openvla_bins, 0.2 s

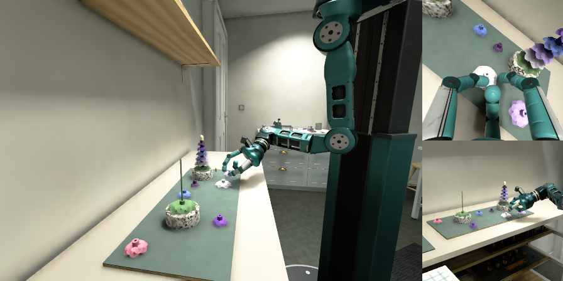R 70 129 756, -78 63 -2, -9 -9 99, 23, tips 0 -16 144, 18 11 152, 19 -11 99. Camera 1149, -1 -98 -18

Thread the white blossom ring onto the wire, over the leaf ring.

121 137 122 128 128 128 41 128 128 128 128 128 128 128 128 128
